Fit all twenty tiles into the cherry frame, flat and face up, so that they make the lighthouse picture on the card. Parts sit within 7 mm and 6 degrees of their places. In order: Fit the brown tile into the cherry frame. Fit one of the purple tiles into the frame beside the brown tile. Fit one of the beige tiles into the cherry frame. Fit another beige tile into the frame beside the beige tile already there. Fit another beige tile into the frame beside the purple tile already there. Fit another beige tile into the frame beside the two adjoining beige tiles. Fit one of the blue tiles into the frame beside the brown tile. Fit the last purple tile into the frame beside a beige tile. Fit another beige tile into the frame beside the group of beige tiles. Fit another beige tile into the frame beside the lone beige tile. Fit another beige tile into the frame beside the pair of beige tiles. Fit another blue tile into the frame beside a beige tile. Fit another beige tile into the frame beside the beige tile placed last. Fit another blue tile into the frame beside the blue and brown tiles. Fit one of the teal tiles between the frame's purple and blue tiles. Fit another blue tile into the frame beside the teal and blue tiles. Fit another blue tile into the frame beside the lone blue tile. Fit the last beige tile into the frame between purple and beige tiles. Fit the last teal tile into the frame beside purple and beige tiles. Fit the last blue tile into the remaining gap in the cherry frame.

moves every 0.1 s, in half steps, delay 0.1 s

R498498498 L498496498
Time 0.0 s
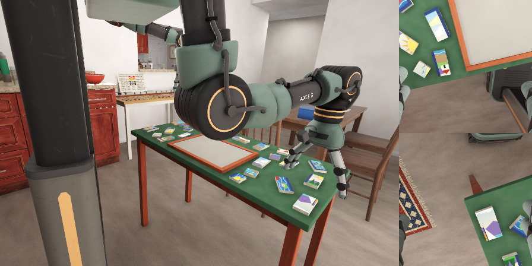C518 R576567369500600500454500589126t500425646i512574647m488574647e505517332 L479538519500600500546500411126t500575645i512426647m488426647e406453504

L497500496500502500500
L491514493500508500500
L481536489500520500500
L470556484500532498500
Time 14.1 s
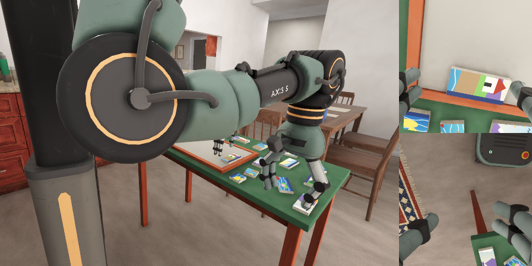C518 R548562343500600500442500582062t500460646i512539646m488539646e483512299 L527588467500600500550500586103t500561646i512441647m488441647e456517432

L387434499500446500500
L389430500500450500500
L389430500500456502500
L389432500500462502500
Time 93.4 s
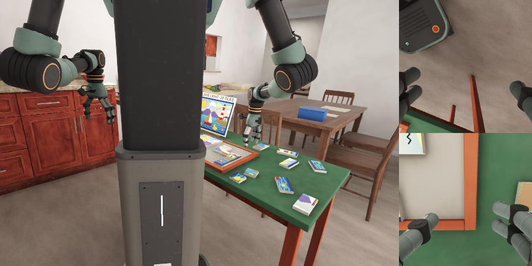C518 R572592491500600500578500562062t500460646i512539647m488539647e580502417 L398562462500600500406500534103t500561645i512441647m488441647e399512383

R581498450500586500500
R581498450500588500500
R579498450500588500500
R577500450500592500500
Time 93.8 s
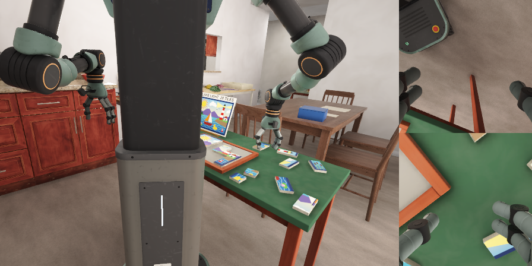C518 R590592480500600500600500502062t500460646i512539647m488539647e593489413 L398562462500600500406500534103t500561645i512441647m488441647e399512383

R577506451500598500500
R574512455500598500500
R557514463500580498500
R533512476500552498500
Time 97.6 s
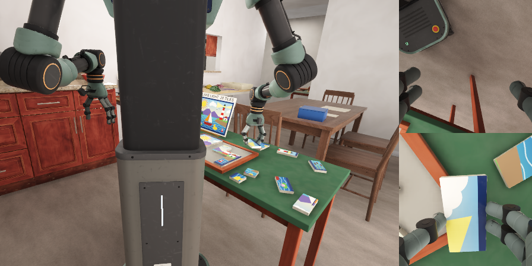C518 R565592500500600500593500536043t500470646i512530646m488530647e567510426 L398562462500600500406500534103t500561645i512441647m488441647e399512383

R403516566500442500500
R425518549500456500500
R454516530500472500500
R480510512502486500500
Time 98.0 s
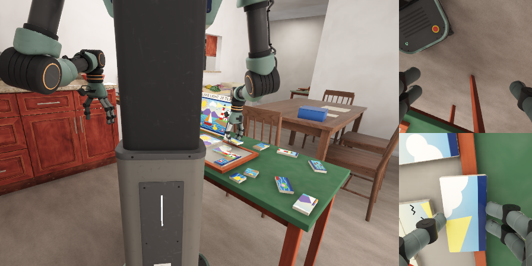C518 R548595512500600500575500566043t500470646i512530646m488530647e553515435 L398562463500600500406500534103t500561645i512441647m488441647e399512383

R496500501
hold
hold
hold
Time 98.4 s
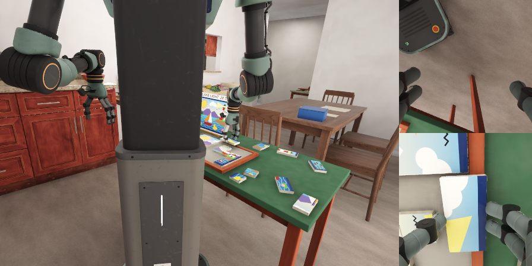C518 R546596513500600500571500570043t500470646i512530646m488530647e550515437 L398562462500600500406500534103t500561645i512441647m488441647e399512383

hold
hold
R502498498
hold
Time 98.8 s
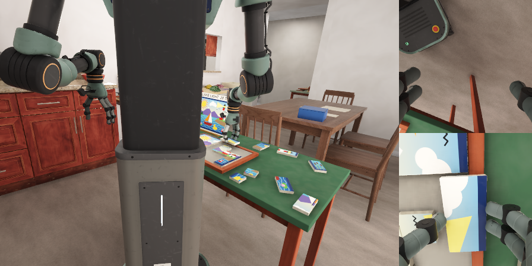C518 R546596514500600500571500570043t500470646i512530646m488530647e550515437 L398562463500600500406500534103t500561645i512441647m488441647e399512383

hold
hold
R500508498498502498500
R498518498
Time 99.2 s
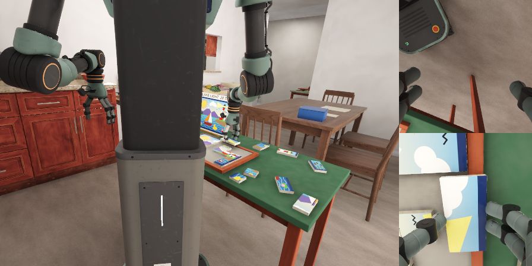C518 R546597513500600500571500570043t500470646i512530646m488530647e550515438 L398562462500600500406500534103t500561645i512441647m488441647e399512383

R496514499498502498500
R498504502
hold
hold
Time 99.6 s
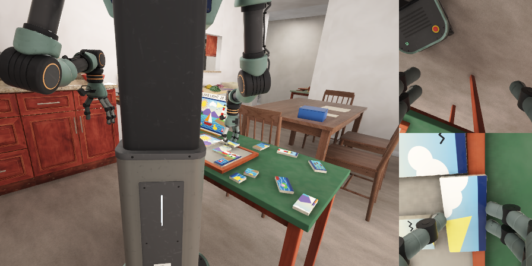C518 R546600514501600499572500569043t500470646i512530646m488530647e548515439 L398562462500600500406500534103t500561645i512441647m488441647e399512383

hold
hold
R498500498t500507498i500495499m500495499
Rt500502500i500498500m500498500
Rt500499500i500501500m500501500
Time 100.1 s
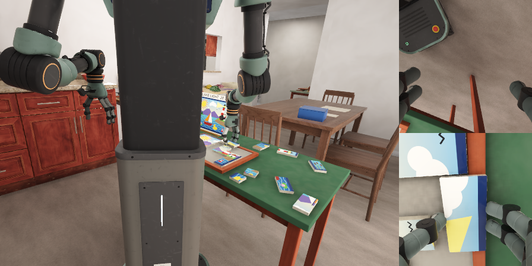C518 R546600514501600499572500569045t500469646i512531647m488531647e548515439 L398562462500600500406500534103t500561645i512441647m488441647e399512383

R500498498500500502500t500498500i500502500m500502500
R500496500495500509500t500497500i500503500m500503500
R500492498490500515500t500496500i500504500m500504500
R495494493493500511500i500502500m500503500
R488496484495500505500
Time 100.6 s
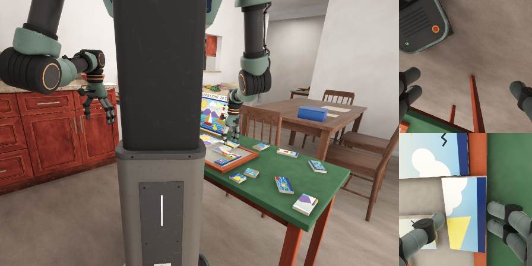C518 R545599513495600494572508569051t500465646i512534647m488534647e550514441 L398562462500600500406500534103t500561645i512441647m488441647e399512383

R482496480
R482498482
R486500484i500499500
R491498489m500498500
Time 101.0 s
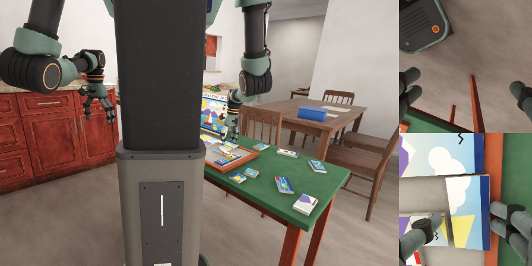C518 R542599510493600493572510569054t500464646i512535647m488536647e549515438 L398562462500600500406500534103t500561645i512441647m488441647e399512383

hold
hold
R500490498
R500480498502500498500m500498500
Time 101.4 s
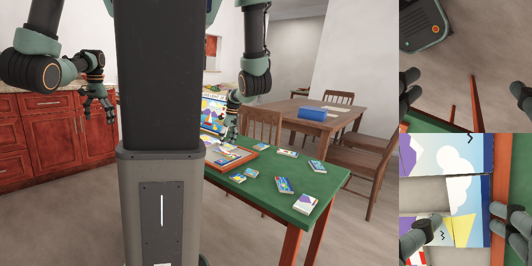C518 R541599509493600493572510569054t500464646i512535647m488536647e549515438 L398562463500600500406500534103t500561645i512441647m488441647e399512383

R500474498509500493500
R500474498514500488500m500500499
R500482500509500489500
Rm500501500
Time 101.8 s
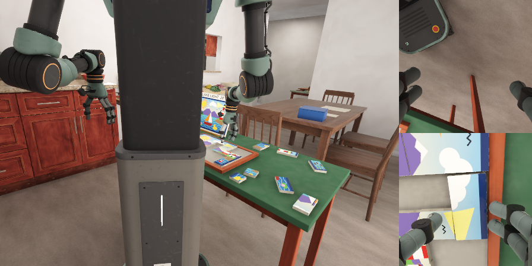C518 R541594509499600500572501569053t500464646i512535647m488534647e548516432 L398562462500600500406500534103t500561645i512441647m488441647e399512383

hold
hold
R521492495500494500500t500496500i500504500m500504500
R548486490500486500500
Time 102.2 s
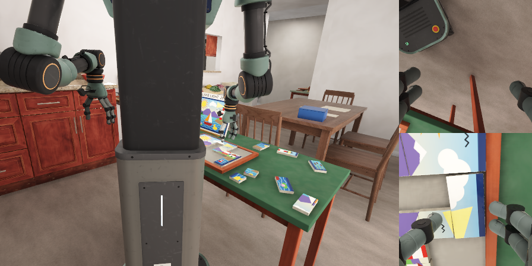C518 R542593510500600500572500569054t500464646i512535647m488535647e549516432 L398562463500600500406500534103t500561645i512441647m488441647e399512383

R584490487500480500500
R613496484500474500500
R625500482500474502500
R627500482500476502500
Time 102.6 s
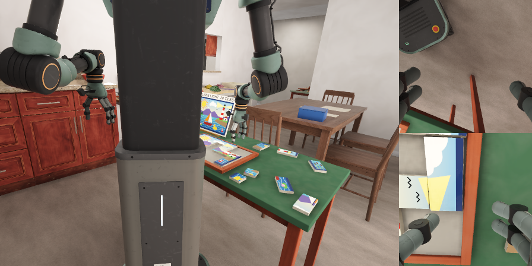C518 R561592507500600500559500580061t500461646i512539647m488539647e567510431 L398562462500600500406500534103t500561645i512441647m488441647e399512383

R623498484502480500500
R625496482502482498500
R623496482500488500500
R626500480500494500500
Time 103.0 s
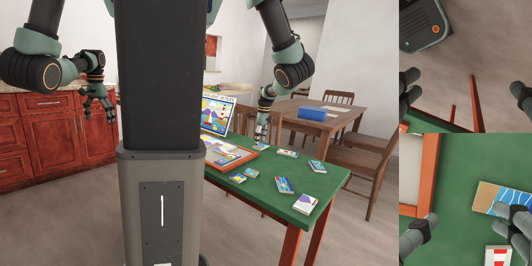C518 R585592504500600500548500588061t500460646i512539647m488539647e579503430 L398562462500600500406500534103t500561645i512441647m488441647e399512383

R625506482500502500500
R617512483500508498500
R588512487500512498500
R554510491500512498500
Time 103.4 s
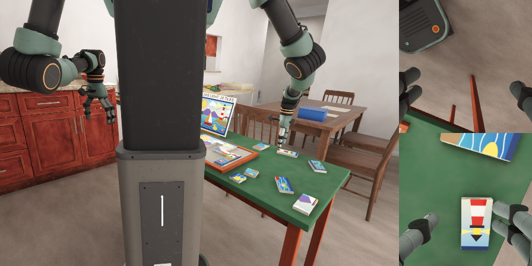C518 R615594500500600500550500587061t500460646i512539647m488539647e587495438 L398562462500600500406500534103t500561645i512441647m488441647e399512383

R523504495
hold
R498498498
R498498498500502500500
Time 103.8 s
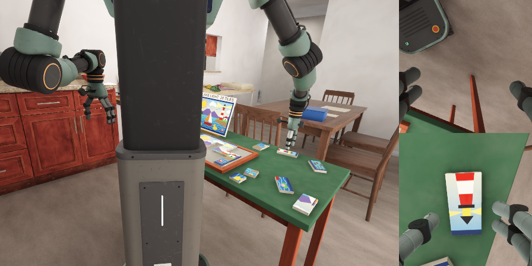C518 R620595499500600500553500585061t500460646i512539647m488539647e587495440 L398562462500600500406500534103t500561645i512441647m488441647e399512383

hold
hold
hold
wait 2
R498496498
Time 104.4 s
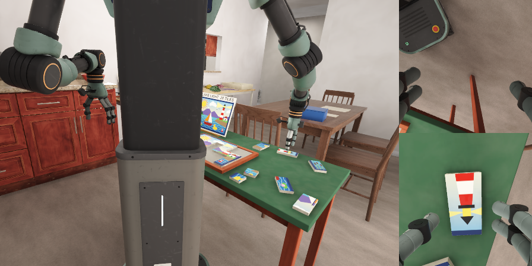C518 R619595499500600500554500584061t500460646i512539647m488539647e587495440 L398562462500600500406500534103t500561645i512441647m488441647e399512383

hold
hold
hold
R498522500t500505500i500495500m500495500
R498546500502498500500
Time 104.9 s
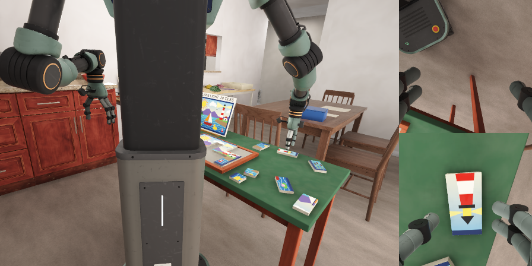C518 R620596499500600500554500584061t500461646i512539647m488539647e585496441 L398562462500600500406500534103t500561645i512441647m488441647e399512383

R498542500t500505500i500495500m500495500
R498526498500500498500t500505500i500495500m500495500
R498512498t500506500i500495500m500495500
Rt500506500i500495500m500495500
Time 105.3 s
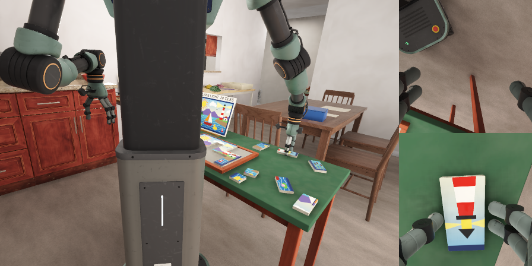C518 R619604499500600500553500585049t500466646i512533647m488533647e581497448 L398562463500600500406500534103t500561645i512441647m488441647e399512383

Rt500501500i500495500m500495500
Rt500502500i500499500m500499500
Rt500505498i500497499m500497499
Rt500509498i500495499m500495499
